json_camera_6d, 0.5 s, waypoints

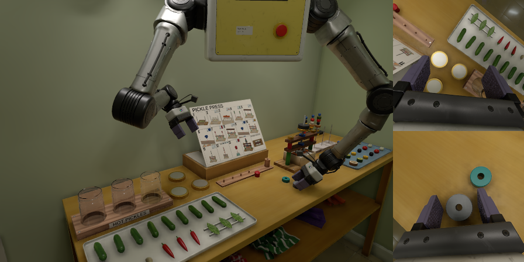R 464 234 1130, -70 63 34, 19 -30 93, 63. L -36 1 1016, 52 85 -6, -50 25 -83, 94. Base. Camera 594, 0 -95 -31
{"right": {"position": [0.464, 0.234, 1.130], "rotation": [-0.693, -0.715, -0.092, 0.187, -0.302, 0.935], "gripper": 0.063}, "left": {"position": [-0.036, 0.001, 1.016], "rotation": [0.689, -0.465, -0.556, -0.503, 0.246, -0.828], "gripper": 0.094}, "base": [0.000, 0.000, 0.000]}

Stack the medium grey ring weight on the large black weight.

{"right": {"position": [0.464, 0.234, 1.130], "rotation": [-0.694, -0.714, -0.091, 0.188, -0.302, 0.935], "gripper": 0.016}, "left": {"position": [-0.036, 0.001, 1.016], "rotation": [0.689, -0.465, -0.556, -0.503, 0.246, -0.828], "gripper": 0.094}, "base": [0.000, 0.000, 0.000]}
